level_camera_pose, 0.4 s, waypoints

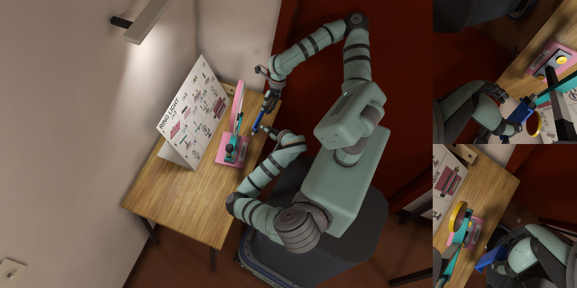R 203 1105 780, -46 60 -65, 53 78 34, 27, tips 12 18 104, 20 58 105, 5 58 105. L 204 1131 712, -70 21 69, -55 -77 -33, 48, tips 13 -9 104, 20 -69 106, 6 -69 105. Base. Camera 1364, 1 87 49, 100 -1 0
R551776445454560435553578534027t500500500i500500500m500500500 L551783428430521569445423467048t500500500i500500500m500500500 B500500500

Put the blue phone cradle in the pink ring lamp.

R551776445453560435554578532012t502516496i498491498m501493498
